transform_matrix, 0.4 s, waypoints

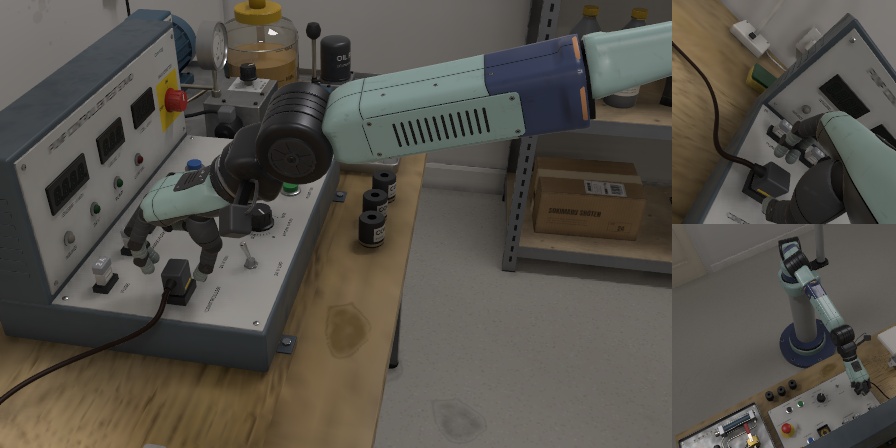R 124 844 107, 10 19 -98, 0 98 19, 42, tips 14 18 124, 24 75 125, 7 77 125, -10 42 58, -22 41 53. Camera -474 543 594, 82 16 -56, 19 -98 0
matrix: -0.995 -0.002 0.104 0.124 0.017 0.982 0.188 0.844 -0.103 0.189 -0.977 0.107; gripper: 0.042; thumb: 0.014 0.018 0.124; index: 0.024 0.075 0.125; middle: 0.007 0.077 0.125; ring: -0.010 0.042 0.058; little: -0.022 0.041 0.053

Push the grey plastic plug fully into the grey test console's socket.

matrix: -0.995 -0.002 0.104 0.122 0.017 0.982 0.187 0.828 -0.103 0.188 -0.977 0.157; gripper: 0.069; thumb: 0.015 0.004 0.124; index: 0.024 0.089 0.125; middle: 0.006 0.089 0.125; ring: -0.010 0.040 0.063; little: -0.022 0.040 0.058
